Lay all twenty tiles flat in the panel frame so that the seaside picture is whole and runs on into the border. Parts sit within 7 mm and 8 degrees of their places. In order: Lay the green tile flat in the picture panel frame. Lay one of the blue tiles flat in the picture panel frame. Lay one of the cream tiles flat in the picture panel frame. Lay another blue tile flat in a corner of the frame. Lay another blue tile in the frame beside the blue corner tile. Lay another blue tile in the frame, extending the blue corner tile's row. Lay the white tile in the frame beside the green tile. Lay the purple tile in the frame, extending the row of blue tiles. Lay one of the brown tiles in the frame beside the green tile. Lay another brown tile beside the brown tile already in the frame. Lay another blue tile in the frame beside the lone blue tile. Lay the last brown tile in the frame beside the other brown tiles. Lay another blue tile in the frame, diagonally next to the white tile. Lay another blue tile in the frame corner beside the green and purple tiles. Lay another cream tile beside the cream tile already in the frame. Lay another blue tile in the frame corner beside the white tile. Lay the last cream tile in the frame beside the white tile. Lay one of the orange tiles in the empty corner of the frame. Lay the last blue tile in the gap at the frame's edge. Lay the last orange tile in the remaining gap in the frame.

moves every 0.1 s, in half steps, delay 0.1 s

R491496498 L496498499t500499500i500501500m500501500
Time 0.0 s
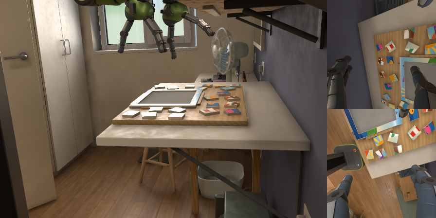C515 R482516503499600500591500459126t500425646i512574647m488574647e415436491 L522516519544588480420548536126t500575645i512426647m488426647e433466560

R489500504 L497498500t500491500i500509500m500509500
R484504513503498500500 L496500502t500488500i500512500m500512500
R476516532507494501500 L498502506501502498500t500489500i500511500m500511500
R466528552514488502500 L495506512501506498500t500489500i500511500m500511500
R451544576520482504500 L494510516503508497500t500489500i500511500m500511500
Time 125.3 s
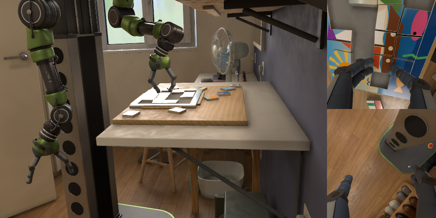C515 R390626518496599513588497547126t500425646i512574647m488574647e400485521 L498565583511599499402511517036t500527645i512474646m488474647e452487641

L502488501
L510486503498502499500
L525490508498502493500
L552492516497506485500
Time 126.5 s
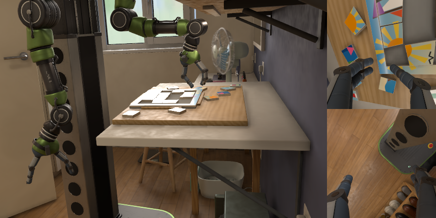C515 R390626518496599513588497547126t500425646i512574647m488574647e400485521 L537562594523596486416527548036t500527645i512474646m488474647e457491624

L644508541515568516500
L632510536524564521500
L614510529529560522500
L587506521527546518500
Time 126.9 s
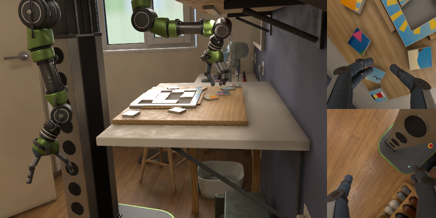C515 R390626518496599513588497547126t500425646i512574647m488574647e400485521 L562564601507599490441512580036t500527645i512474646m488474647e486492614

L559502514521532513500
L532500509513518506500
hold
hold
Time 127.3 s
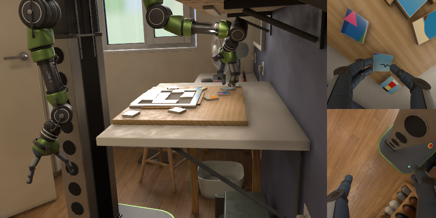C515 R390626518496599513588497547126t500425646i512574647m488574647e400485521 L569565603500600499453501588036t500527645i512474646m488474647e496490611

hold
hold
hold
hold
L498508499498500499500
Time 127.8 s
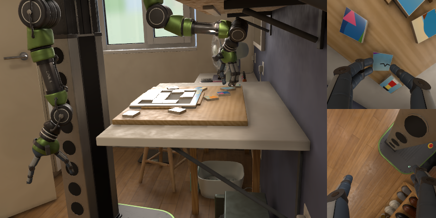C515 R390626518496599513588497547126t500425646i512574647m488574647e400485521 L570565603500600500454500589036t500527645i512474646m488474647e497490611

L496514499
L496518499
L497516500
L500510500
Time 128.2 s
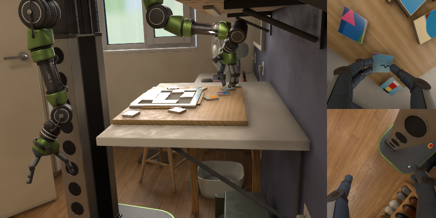C515 R390626518496599513588497547126t500425646i512574647m488574647e400485521 L569567603501600499454501589036t500527645i512474646m488474647e497490611

L500506500
hold
hold
hold
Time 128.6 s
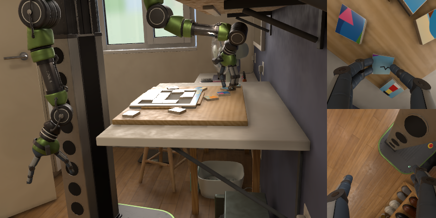C515 R390626518496599513588497547126t500425646i512574647m488574647e400485521 L569568603501600499454501589036t500527645i512474646m488474647e497490611

Lt500499500
hold
L497500500
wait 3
Lt500495500i500505500m500505500
hold
Lm500505500
Lt500496499i500503499m500504499
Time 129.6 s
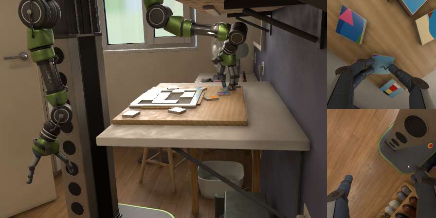C515 R390626518496599513588497547126t500425646i512574647m488574647e400485521 L569568603501600499454501589030t500524645i512477647m488477647e497490611

Lt500488496i500509497m500509497
Lt500482493i500514495m500514495
L499494502t500483494i500513496m500513496
L499480502t500484494i500512496
L493470499497500500500
L481468497494500498500t500485494m500512496
L456474494490502494500t500485495
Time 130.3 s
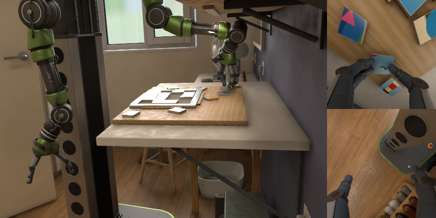C515 R390626518496599513588497547126t500425646i512574647m488574647e400485521 L569565603501600499454502589030t500523645i512477647m488477647e496490611

L421482488485502493500
L385486481482500490500
L356488475484498491500
L339488470484494491500
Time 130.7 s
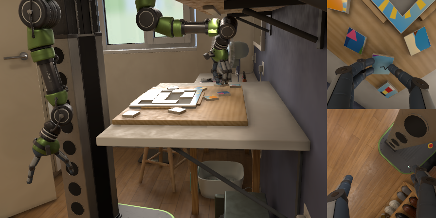C515 R390626518496599513588497547126t500425646i512574647m488574647e400485521 L556562601505599490454511588030t500524645i512476647m488477647e476493617

L331490464485492493500
L332494457485482493500
L337496448487468494500
L361498444490444494500
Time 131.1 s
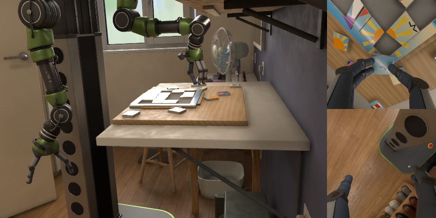C515 R390626518496599513588497547126t500425646i512574647m488574647e400485521 L528560594511598483449521584030t500524645i512477647m488477647e453489629

L396498443493420496500
L437500444497400500500
L469500444497390503500
L491502443499386507500
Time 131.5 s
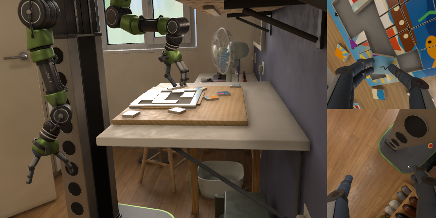C515 R390626518496599512588497547126t500425646i512574647m488574647e400485521 L511560585522597487419525553030t500523645i512477647m488477647e450487638

L502504442500384513500
L509504440500384518500
L515506439496386523500
L518506439493386523500
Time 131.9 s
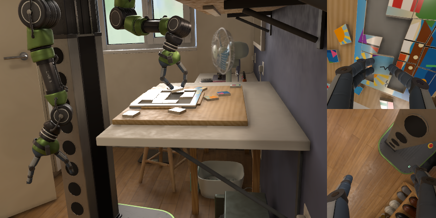C515 R390626518496599513588497547126t500425646i512574647m488574647e400485521 L511560577521598500402521500030t500523645i512477647m488477647e455489635

L519504440489386522500
L519502440490386515500
L521500439494386508500
L519500440497390503500
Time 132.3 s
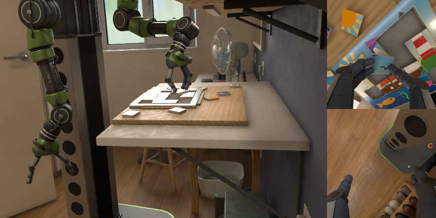C515 R390626518496599513588497547126t500425646i512574647m488574647e400485521 L514561567507600505421508439030t500523645i512477647m488477647e459491630

L520500443497398500500
L517500452498416499500
L513502464498438499500
L508502478498462499500
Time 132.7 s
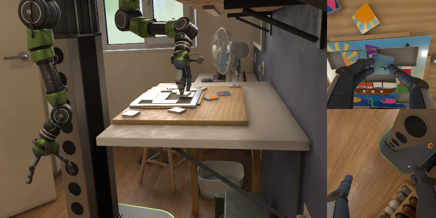C515 R390626518496599513588497547126t500425646i512574647m488574647e400485521 L517561557501600507474507404030t500523645i512477647m488477647e462491630

L503502490498480499500
hold
hold
hold
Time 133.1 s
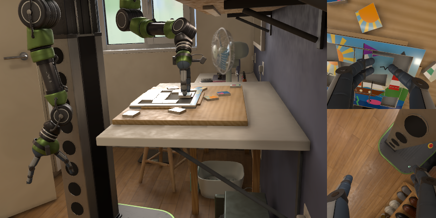C515 R390626518496599513588497547126t500425646i512574647m488574647e400485521 L518562554501600506486507401030t500523645i512477647m488477647e462491630

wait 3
L502500501502500501500
L504502501
L504510501
L503516503
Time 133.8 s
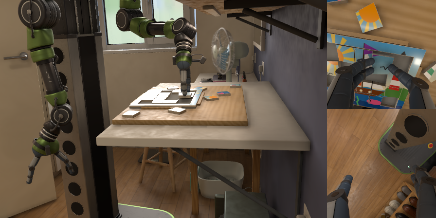C515 R390626518496599513588497547126t500425646i512574647m488574647e400485521 L518562555501600507486507401030t500523645i512477647m488477647e462491630

L503520503
L503518503
L503512503
L502506501
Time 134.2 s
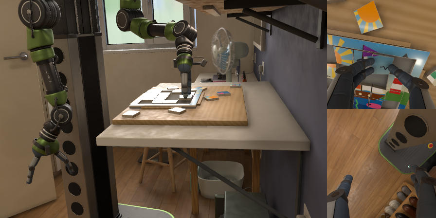C515 R390626518496599513588497547126t500425646i512574647m488574647e400485521 L519565555501600507486507401030t500523645i512477647m488477647e463491629

hold
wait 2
Lt500486495i500511496
Lt500493498i500505498m500506498
Lt500501500i500499500m500499499
